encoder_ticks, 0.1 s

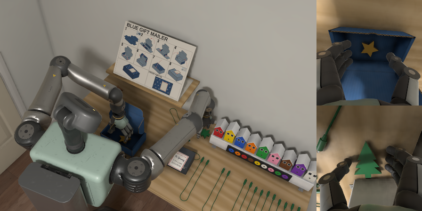R joints 92 24 -131 39 -62 31 120, 685 -379 797, 1 0 -100, 99 -13 1, 76, tips 0 -50 145, 23 45 147, 0 44 147, -23 44 146. L joints 107 14 -109 114 -70 9 89, 422 24 892, 0 0 -100, 17 99 0, 78, tips 0 49 145, 23 -47 147, 0 -47 147, -23 -47 147. Torso joints 687. Base. Camera -430 -481 2243, 62 22 -75, 36 -93 3
3091,2319,560,2496,1341,2400,3418,76,0,-50,145,23,45,147,0,44,147,-23,44,146,3267,2211,807,3350,1252,2149,3062,78,0,49,145,23,-47,147,0,-47,147,-23,-47,147,687,0,0,2048

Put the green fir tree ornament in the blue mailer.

3079,2314,556,2484,1348,2406,3417,56,0,-33,144,23,36,146,0,36,146,-23,36,146,3267,2208,806,3344,1252,2152,3058,79,0,49,145,23,-47,147,0,-47,147,-23,-47,147,686,0,0,2048
